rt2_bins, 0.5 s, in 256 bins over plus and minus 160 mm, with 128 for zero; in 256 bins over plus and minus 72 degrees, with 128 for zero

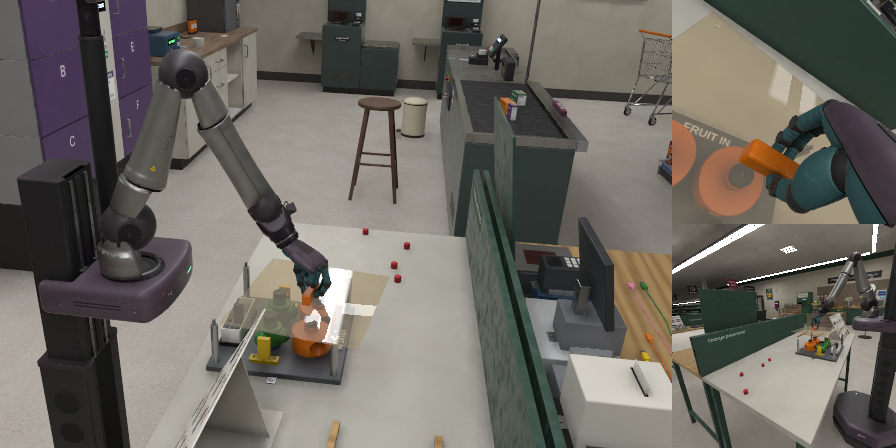R 446 130 192, 0 -1 -100, 99 -16 0, 17, tips 15 30 124, 24 62 125, 7 63 125, -10 42 56, -22 42 51. Base. Camera 663 -1198 964, -11 91 -40, 99 14 4

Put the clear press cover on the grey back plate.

0 84 167 116 128 128 139 249 129 128 128 128 128 128 128 128 128 128 129 128 128 128 128 128 128 128
